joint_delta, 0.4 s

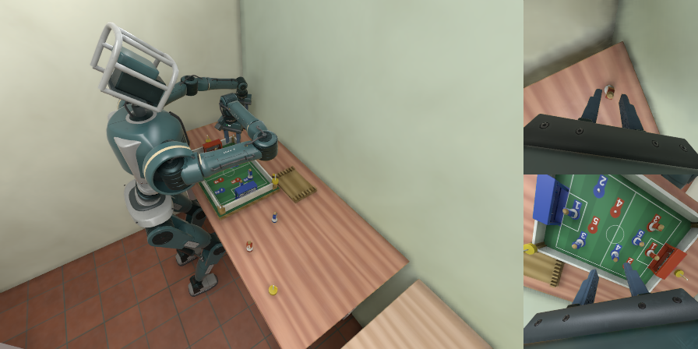R joints 96 17 -86 107 -84 93 52, 369 0 207, 1 1 -100, -63 78 0, 46. L joints 86 32 -101 40 85 -73 63, 646 397 83, 14 19 -97, 79 -61 -1, 32. Torso joints 387. Base. Camera -18 -841 925, 38 58 -72, 84 -54 1

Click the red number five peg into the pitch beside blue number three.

R485649512553496519223500 L501501500502500499501500 B500500500
